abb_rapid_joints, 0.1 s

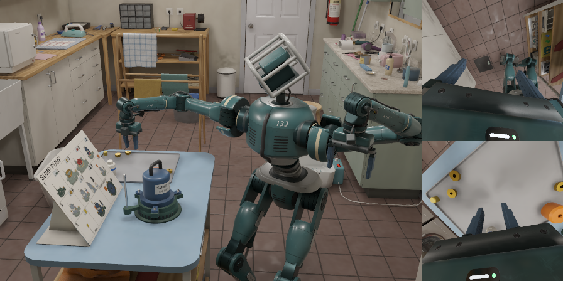R joints 100 102 -92 88 -96 105 -27, 264 -635 106, -13 -4 -99, -22 97 -1, 39. L joints 168 70 -135 102 119 -115 29, 331 402 319, 0 0 -100, 0 -100 0, 110. Torso joints 324. Base. Camera 1560 784 924, -74 -55 -39, -59 80 0
T_ROB_R: MoveAbsJ [99.6,101.5,-91.5,87.9,-96.3,104.8,-27.3], vmax, fine, tool0;
T_ROB_R: g_MoveTo 38.7;
T_ROB_L: MoveAbsJ [168.2,70.2,-135.3,102.4,118.7,-114.9,28.7], vmax, fine, tool0;
T_ROB_L: g_MoveTo 110.0;
Set_torso [324.4];
Set_base [0.0,0.0,0.0];

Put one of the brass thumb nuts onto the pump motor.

T_ROB_R: MoveAbsJ [96.6,102.3,-92.5,80.1,-98.3,101.7,-36.3], vmax, fine, tool0;
